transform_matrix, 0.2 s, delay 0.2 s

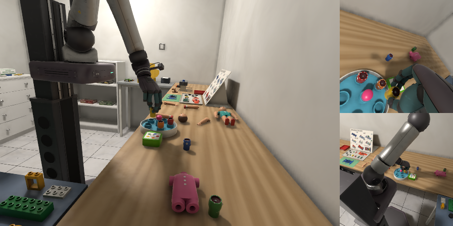R 410 -43 916, 1 0 -100, 72 -70 1, 21, tips 15 27 124, 24 63 125, 6 63 125, -10 43 56, -22 42 51. Base. Camera 598 -725 1116, -16 94 -29, 98 18 6
matrix: 0.695 0.719 0.007 0.410 0.719 -0.695 -0.003 -0.043 0.003 0.007 -1.000 0.916; gripper: 0.021; thumb: 0.015 0.027 0.124; index: 0.024 0.063 0.125; middle: 0.006 0.063 0.125; ring: -0.010 0.043 0.056; little: -0.022 0.042 0.051
base: 0.000 0.000 0.000

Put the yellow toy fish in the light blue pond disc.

matrix: 0.736 0.677 0.004 0.386 0.677 -0.736 0.000 -0.030 0.003 0.003 -1.000 0.894; gripper: 0.007; thumb: 0.016 0.039 0.121; index: 0.023 0.057 0.124; middle: 0.006 0.058 0.123; little: -0.021 0.042 0.051
